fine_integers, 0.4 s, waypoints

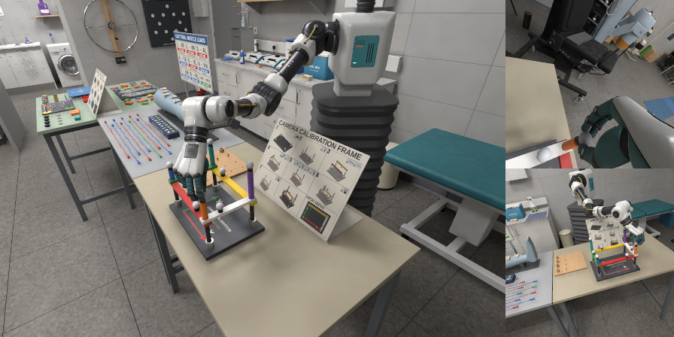R 598 -530 1028, -1 0 -100, 100 -8 -1, 16, tips 16 32 124, 24 63 125, 7 62 125, -10 43 56, -22 42 51. Base. Camera 1192 -326 1466, -85 -9 -52, -8 100 -4
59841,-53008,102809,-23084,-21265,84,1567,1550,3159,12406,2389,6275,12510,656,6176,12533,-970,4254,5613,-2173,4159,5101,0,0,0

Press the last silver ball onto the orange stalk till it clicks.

59816,-53001,102591,-23087,-21265,89,52,1851,6087,11197,2110,4763,12009,557,4780,11835,-982,4204,5651,-2145,4188,5150,-6,3,5
